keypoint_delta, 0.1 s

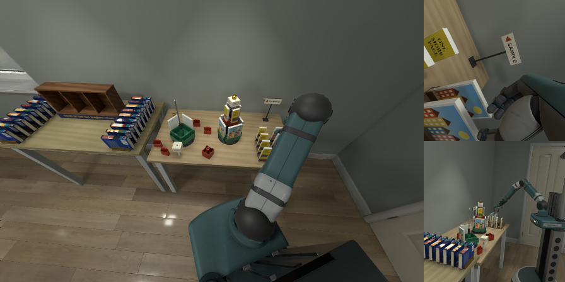R 500 674 654, 46 88 3, 6 -7 100, 27, tips 15 26 124, 21 68 126, 4 68 125. Base. Head -19 50. Camera 873, 0 77 64, 100 0 0

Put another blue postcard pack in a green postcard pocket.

R503519502498500504498501495t500500500m500500500 B500500500 E500500
